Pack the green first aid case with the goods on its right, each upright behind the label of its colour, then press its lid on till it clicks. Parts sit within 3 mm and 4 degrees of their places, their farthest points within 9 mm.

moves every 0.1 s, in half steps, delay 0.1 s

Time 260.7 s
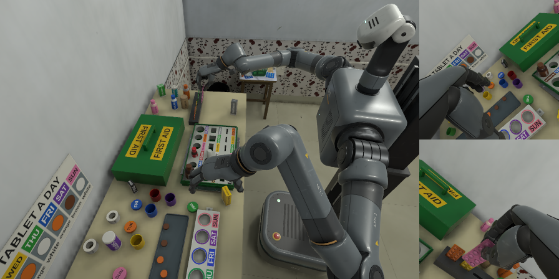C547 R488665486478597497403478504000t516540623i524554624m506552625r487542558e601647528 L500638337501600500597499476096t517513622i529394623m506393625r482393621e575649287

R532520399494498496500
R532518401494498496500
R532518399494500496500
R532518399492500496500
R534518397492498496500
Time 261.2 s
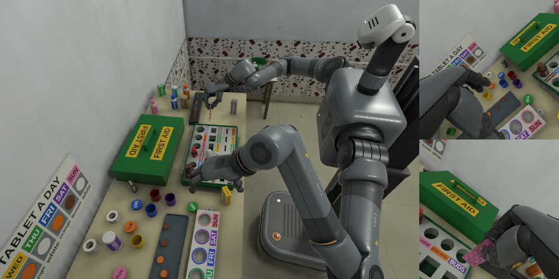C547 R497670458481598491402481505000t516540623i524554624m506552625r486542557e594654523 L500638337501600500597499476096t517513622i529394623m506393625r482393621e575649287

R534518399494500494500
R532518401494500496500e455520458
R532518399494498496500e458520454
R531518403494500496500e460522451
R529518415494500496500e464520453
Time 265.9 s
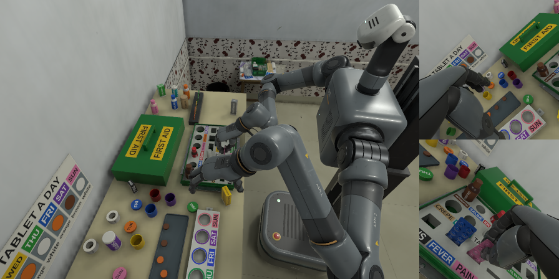C547 R510691413494600502400494500000t516539623i524555624m506553625r486542557e570665496 L500638337501600500597500476096t517513622i529394623m506393625r482393621e575649287

Rt500498500i500503500m500503500
Rt500494500i501506500m500507500r500499502
Rt500493500m500509499r500499505
Ri500505500r500498506
Rr500499506
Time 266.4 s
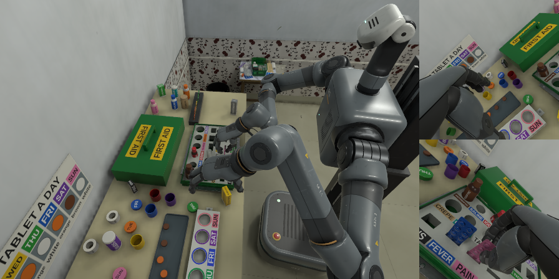C547 R510691413494600502400494500012t516533623i525561624m506561624r487541560e571665496 L500638337501600500597499476096t517513622i529394623m506393625r482393621e575649287

Rr500499505
Rr500500504
hold
hold
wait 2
R500480500
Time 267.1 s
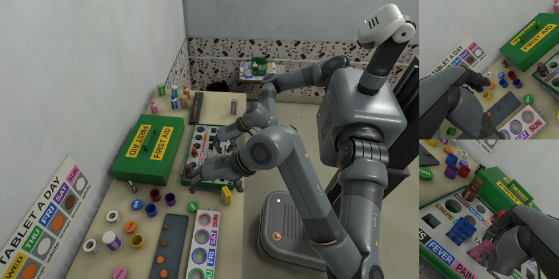C547 R510691413494600502400494500016t516531623i525563624m506563624r487540566e571665496 L500638337501600500597500476096t517513622i529394623m506393625r482393621e575649287

R500458500
R500436500
R500426500
R500432500
R500454500
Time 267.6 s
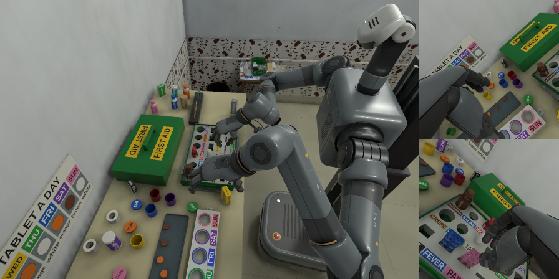C547 R510678414494600502400494500016t516531623i525563624m506563624r487540566e567661494 L500638337501600500597500476096t517513622i529394623m506393625r482393621e575649287

R500476500
hold
hold
hold
B504500497
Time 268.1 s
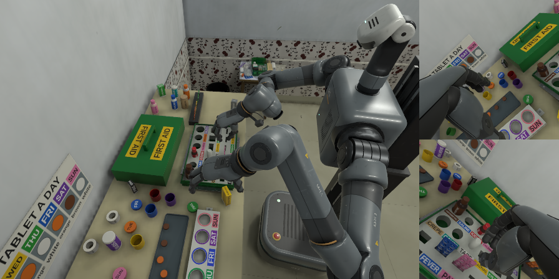C547 R510672414494600502400494500016t516531623i525563624m506563624r487540566e565659493 L500638337501600500597499476096t517513622i529394623m506393625r482393621e575649287

B516500487
B532499474
R492504506 L488504506 B545498463
L486506509 B549498461
B546499466
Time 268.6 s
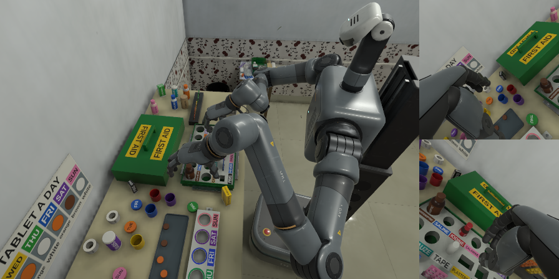C547 R497672428494600503401494509016t516531623i525563624m506563624r487540566e560659501 L481638353500600500595500468096t517513622i529394623m506393625r482393621e555649295

B535499474
B518500486
R508496494 L510494492
hold
hold
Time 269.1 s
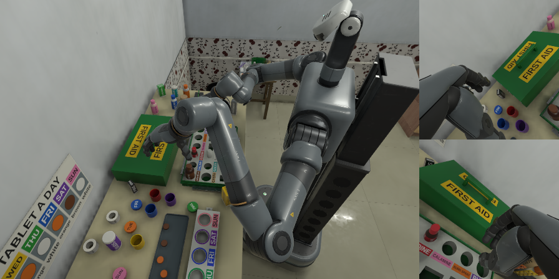C547 R487672441495600502401495516016t516531623i525563624m506563624r487540566e554659511 L465638367501600500592499462096t517513622i529394623m506393625r482393621e532649306

R498500500
hold
hold
hold
hold
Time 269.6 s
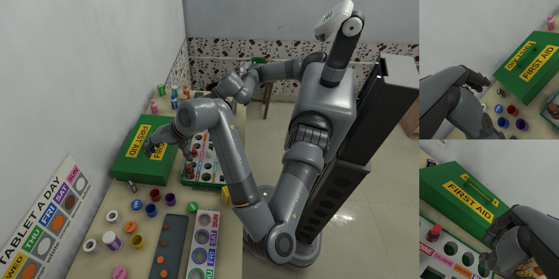C547 R487672440495600503401494515016t516531623i525563624m506563624r487540566e553659510 L466638366501600500593499462096t517513622i529394623m506393625r482393621e533649305

hold
R498500504t500498500i500502500m500501500
R491502520t500492500i501507500m500507500
R483504539t500487500i501512500m500512500
R472506565500498498500t500485500i501514500m500515500
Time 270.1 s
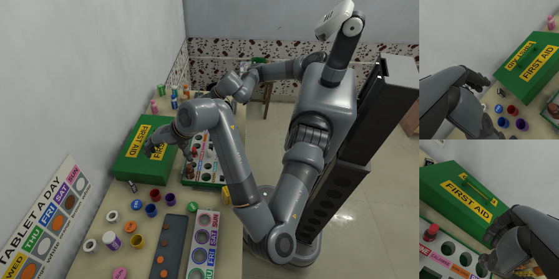C547 R486672443495600503401494515024t516527623i525567624m506567624r487540566e554659511 L466638366501600500593500462096t517513622i529394623m506393625r482393621e533649305

R461508585498498498500
R457508595498498498500m500505500
R456510599
R457508597500498500500
R457508597498496500500
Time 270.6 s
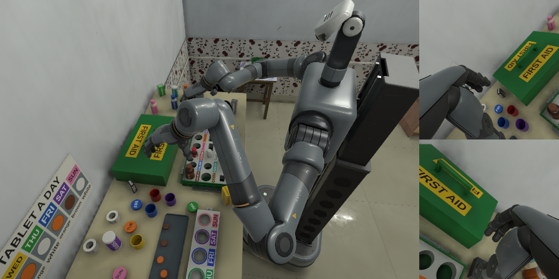C547 R475675467497600502401496513049t516514623i526579624m506579624r487540566e563658521 L466638366501600500592500462096t517513622i529394623m506393625r482393621e532649305

R456508599e521482525
R454510598500498500500
R455508596500498498500
R454508598
R456508599500498500500
